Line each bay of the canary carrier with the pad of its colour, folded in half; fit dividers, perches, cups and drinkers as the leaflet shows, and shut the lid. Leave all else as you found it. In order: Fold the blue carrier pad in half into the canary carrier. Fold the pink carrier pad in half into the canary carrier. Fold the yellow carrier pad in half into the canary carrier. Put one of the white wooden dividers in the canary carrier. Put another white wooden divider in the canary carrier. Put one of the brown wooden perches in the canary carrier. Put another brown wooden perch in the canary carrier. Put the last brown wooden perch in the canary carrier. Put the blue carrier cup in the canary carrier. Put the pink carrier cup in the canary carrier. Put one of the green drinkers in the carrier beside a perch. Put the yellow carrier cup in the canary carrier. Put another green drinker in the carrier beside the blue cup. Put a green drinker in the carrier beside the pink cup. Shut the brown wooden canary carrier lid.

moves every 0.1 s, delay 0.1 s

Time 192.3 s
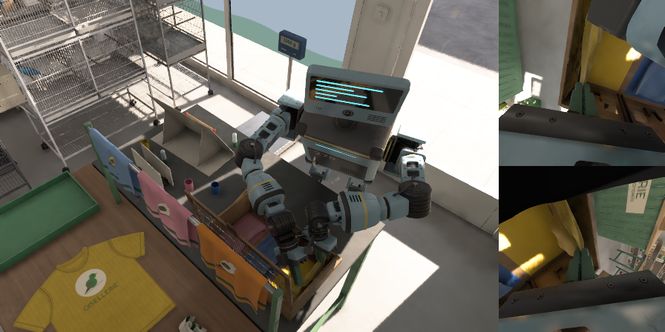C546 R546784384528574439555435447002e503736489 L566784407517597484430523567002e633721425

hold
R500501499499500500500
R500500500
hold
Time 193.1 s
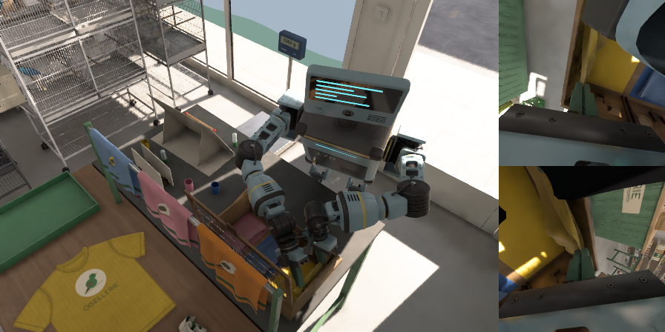C546 R547785383529572437554433449002e503736489 L567784406519596481431527567002e632720426

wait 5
R499502500 L500502501
R498504501 L499504501
R498506502 L498506502
R497507502 L498507503
R497508503 L497508504
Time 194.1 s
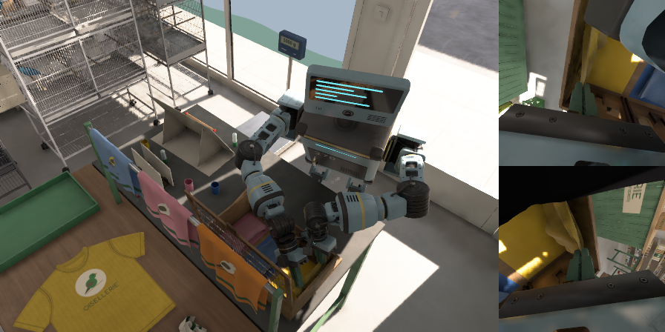C546 R546786384529572437554433449002e502737490 L566786407519596481431527567002e631721426

R496508504 L496508504
R494508504 L495508505
R493507505 L494507506
R494507506 L494507506
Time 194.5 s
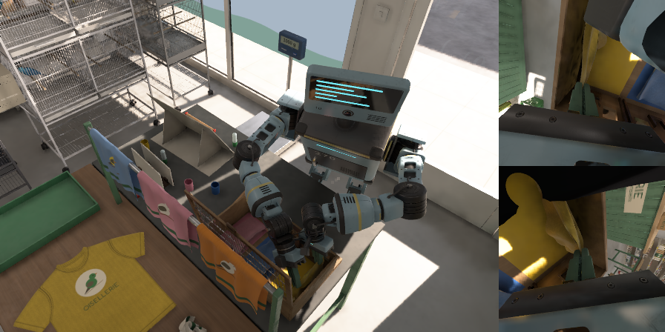C546 R545790385529572437554433449002e500739491 L565789409519596481431527567002e630723426

R494506506 L494506506
R494506506e494498504 L494506506
R494507506 L494506506
R494507505 L494507506
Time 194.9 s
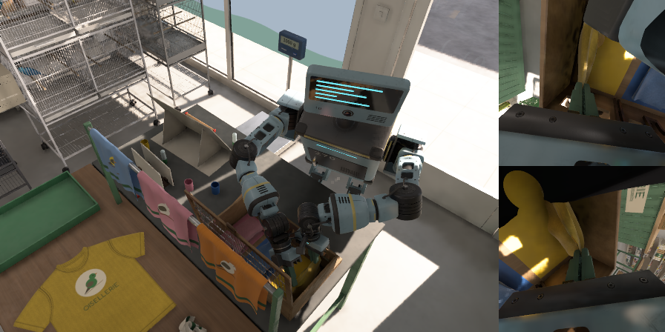C546 R542792388529572437554433449002e497739493 L562792411519596481431527567002e627725426

R494507505 L494507506
R494507505 L495508505
R494508505 L495508505
R495508505 L495508505
